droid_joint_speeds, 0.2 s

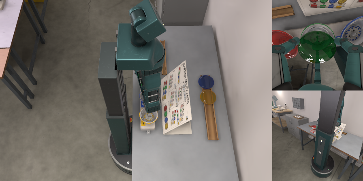R joints -108 -16 130 -32 -88 -132, 64 240 169, 0 0 -100, -60 -80 0, 108, tips 0 -64 153, 52 30 153, -54 31 153. Torso joints 828. Base. Camera 59 -723 1741, -3 47 -88, 100 2 -3

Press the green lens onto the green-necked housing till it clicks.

[-0.01, -0.02, 0.01, -0.01, 0.01, 0.02, 0.37, 0.000, 0.000, 0.000, 0.000, 0.000, 0.000, 0.000, 0.000, 0.000, 0.000, 0.000, 0.000, 0.00]
